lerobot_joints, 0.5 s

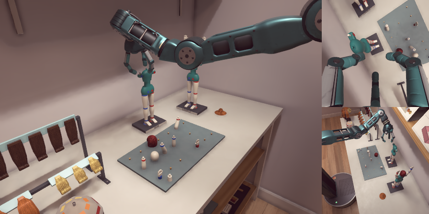R joints -17 66 51 -57 -97 -125, 680 41 331, 6 -31 -95, -51 81 -30, 58, tips 0 -38 152, 32 19 152, -33 19 152. Torso joints 677. Base. Camera -10 674 596, 61 -66 -44, -74 -67 -2
{"j1.pos": -17.1, "j2.pos": 65.8, "j3.pos": 51.0, "j4.pos": -57.1, "j5.pos": -97.0, "j6.pos": -124.6, "grip.pos": 40, "thumb_x.pos": 0.0, "thumb_y.pos": -37.6, "thumb_z.pos": 152.3, "index_x.pos": 32.2, "index_y.pos": 18.6, "index_z.pos": 152.1, "middle_x.pos": -32.8, "middle_y.pos": 18.9, "middle_z.pos": 152.0, "t1.pos": 676.7, "forward.pos": 0.0, "left.pos": 0.0, "turn_left.pos": 0.0}

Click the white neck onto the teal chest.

{"j1.pos": -25.6, "j2.pos": 49.3, "j3.pos": 72.2, "j4.pos": -57.2, "j5.pos": -107.9, "j6.pos": -128.2, "grip.pos": 39, "thumb_x.pos": 0.0, "thumb_y.pos": -37.2, "thumb_z.pos": 151.6, "index_x.pos": 32.7, "index_y.pos": 18.4, "index_z.pos": 152.2, "middle_x.pos": -33.3, "middle_y.pos": 18.6, "middle_z.pos": 152.1, "t1.pos": 676.7, "forward.pos": 0.0, "left.pos": 0.0, "turn_left.pos": 0.0}
